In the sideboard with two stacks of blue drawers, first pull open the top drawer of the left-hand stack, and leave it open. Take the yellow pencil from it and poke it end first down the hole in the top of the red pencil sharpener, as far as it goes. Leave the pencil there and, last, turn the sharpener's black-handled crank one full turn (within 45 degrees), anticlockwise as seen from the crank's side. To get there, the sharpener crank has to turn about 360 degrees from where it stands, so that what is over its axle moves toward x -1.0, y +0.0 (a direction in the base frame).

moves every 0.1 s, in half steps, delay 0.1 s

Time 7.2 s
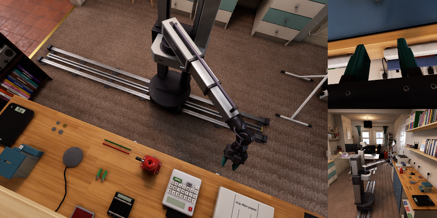C567 R587720265477577440593500465046e587682317

hold
R500502500
R500510500e500510500
R500522500e500522500
R500536500e500536500
R500548500e500544498
R500560500e499548496
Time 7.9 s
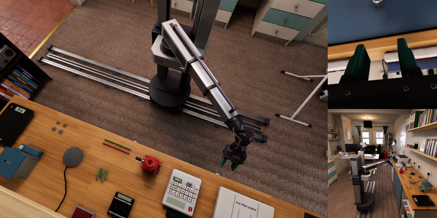C567 R587723265477577440593500465046e587686317

R500562500e499548494
R500558500e500548498
R500558500e500548498
R500558500e500548498
R500556500e500548500
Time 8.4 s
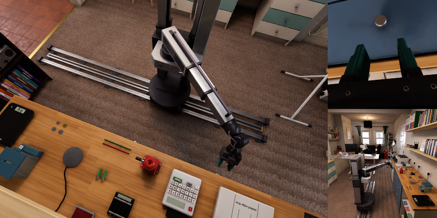C567 R587736265478578441593500464046e587698316

R500556500e500548500
R500556500e500548500
R500556500e500548500
R500558500e500548498
R500554500e500548500
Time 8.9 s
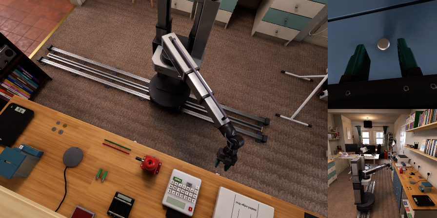C567 R587749265478578441593500465046e587711316

R500546500e501548504
R500530500e503534506
R500514500
hold
hold
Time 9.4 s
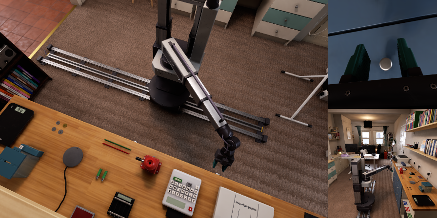C567 R587758265477577440593500465046e587720316

hold
R500500498
R494500487
R488500473
R485500462500498502500
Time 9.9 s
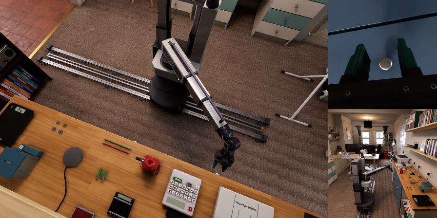C567 R586758263477577440593500464046e587720316

R484500458
R485500464
R488500473
R494500485
hold
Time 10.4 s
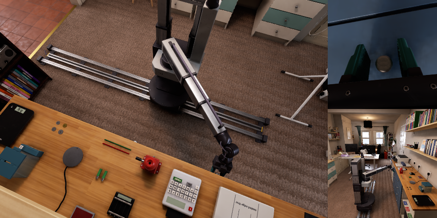C567 R583758255477577440594501465046e584720307

hold
R500500502500500500460
R500502502500500500460
R500500500500500500460
R500500500500500500460
R500500500500500500464
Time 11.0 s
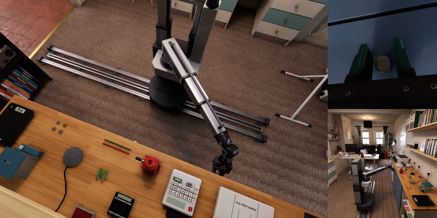C567 R583758255477577440594501465031e584720307

hold
hold
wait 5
R504500512
R509500521498502498500
R518500542
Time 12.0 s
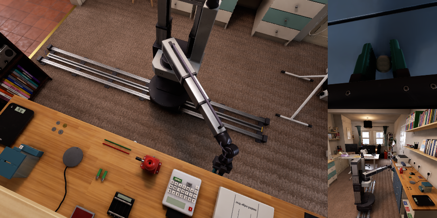C567 R583758256477577440594501465026e584720307

R524500557
R531500579
R537500596
R541500609
R544500615
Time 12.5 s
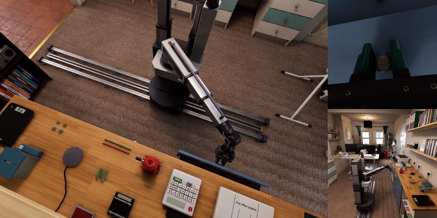C567 R590758272477576439593500464026e588720321

R546500615
R546500615
R546500613
R543500609
R540500600
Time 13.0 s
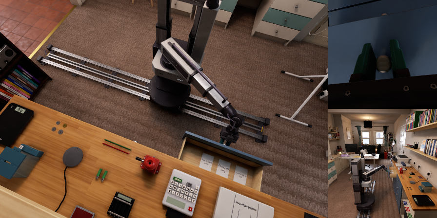C567 R600758300476576439593500463026e596721347

R537500592
R533500578
R527500567
R521500550
R518500540
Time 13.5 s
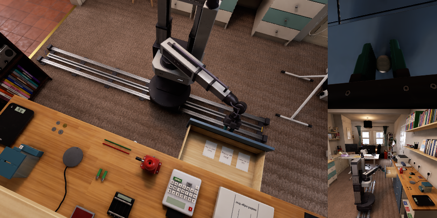C567 R607758319477576440593500463026e601720366

R514500526
R509502519502498500520
R506502511
hold
R502500502500498500500
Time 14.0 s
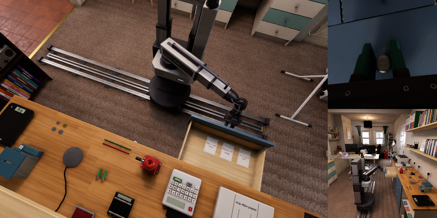C567 R609758324477576440593500464026e602720371

hold
hold
R502500502
R506500517
R513500533
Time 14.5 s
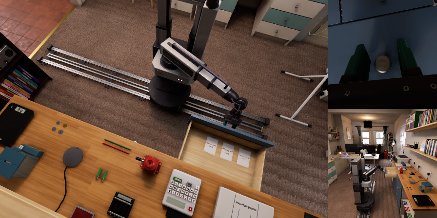C567 R610758325477576440593500464046e603720371

R510500527
R506500511
hold
hold
R500496500
R500486500e500486500
